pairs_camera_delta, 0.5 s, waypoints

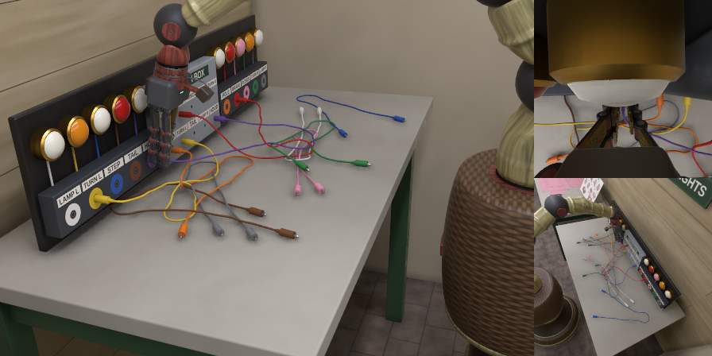R -220 -49 1238, -18 86 49, 36 -41 84, 13. Base. Camera 1331, -4 -91 -42

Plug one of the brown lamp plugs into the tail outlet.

position x=+0 y=+2 z=+1 rotation rx=-0.1 ry=+0.1 rz=-0.2 grip=+17 | base forward=+0 left=+0 turn_left=+0.0
